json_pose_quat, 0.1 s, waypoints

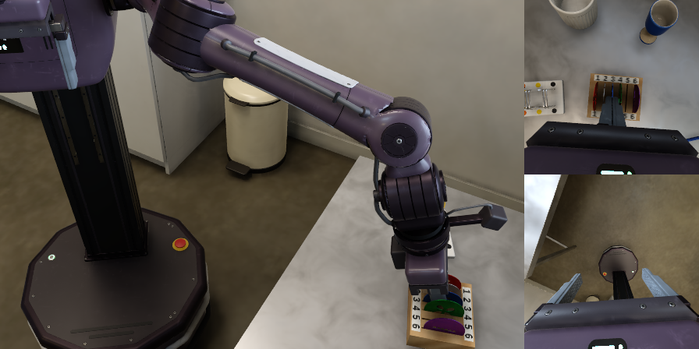R 372 62 318, 0 0 -100, 0 -100 0, 110. L 583 595 52, 12 33 -94, 94 -34 0, 0. Camera 1004 284 735, -71 10 -70, 13 99 0
{"right": {"position": [0.372, 0.062, 0.318], "rotation": [0.002, 1.000, 0.001, -0.002], "gripper": 0.110}, "left": {"position": [0.583, 0.595, 0.052], "rotation": [0.101, -0.806, -0.566, -0.145], "gripper": 0.000}}

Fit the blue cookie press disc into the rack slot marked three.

{"left": {"position": [0.583, 0.595, 0.050], "rotation": [0.096, -0.806, -0.568, -0.138], "gripper": 0.007}}
